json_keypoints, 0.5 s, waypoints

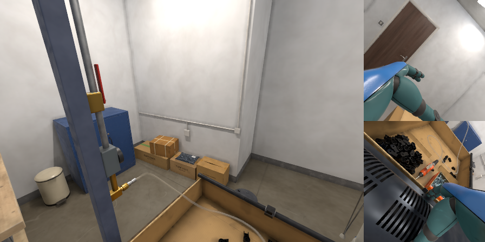R 531 -644 22, 18 22 -96, -77 -57 -27, 96, tips 16 -24 117, 22 111 121, 4 112 122. L 618 255 395, 95 -30 -3, -30 -95 -8, 96, tips 15 12 123, 21 -106 124, 4 -106 125. Base. Camera 372 -1213 552, -94 10 -33, 12 99 -3
{"right": {"points": [509.8, -670.7, 137.2, 575.8, -611.1, 37.9, 486.0, -677.3, 6.2], "thumb": [15.6, -24.1, 117.1], "index": [21.6, 110.6, 121.1], "middle": [4.5, 112.1, 122.2]}, "left": {"points": [503.4, 290.3, 398.1, 600.7, 199.6, 390.3, 635.2, 309.9, 399.7], "thumb": [15.1, 12.0, 123.1], "index": [21.2, -105.6, 124.2], "middle": [4.0, -106.2, 125.3]}, "base": [0.0, 0.0, 0.000]}

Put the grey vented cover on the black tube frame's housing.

{"right": {"points": [515.5, -666.6, 132.8, 576.8, -611.6, 28.1, 485.0, -678.1, 3.5], "thumb": [15.2, -4.1, 123.1], "index": [20.1, 96.3, 125.2], "middle": [4.9, 97.9, 124.5]}, "left": {"points": [502.9, 289.9, 398.4, 600.2, 199.2, 390.8, 634.7, 309.5, 400.0]}, "base": [0.1, 0.0, 0.000]}
